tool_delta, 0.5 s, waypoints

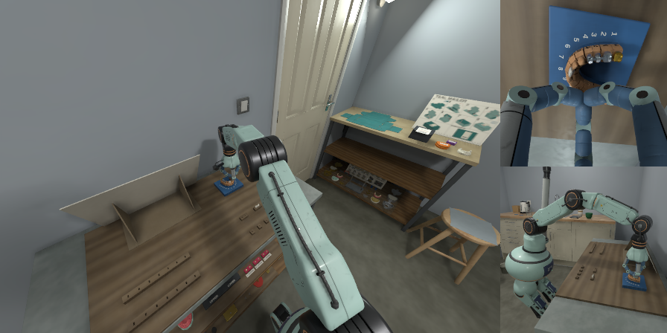R -95 582 658, 1 100 0, -30 1 95, 0, tips 0 -8 133, 7 4 133, -8 4 133. Base. Camera 650, 0 61 79, 100 0 0

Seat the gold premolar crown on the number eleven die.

R500500504500500500499t500502499i498498499m502499499 B500500500
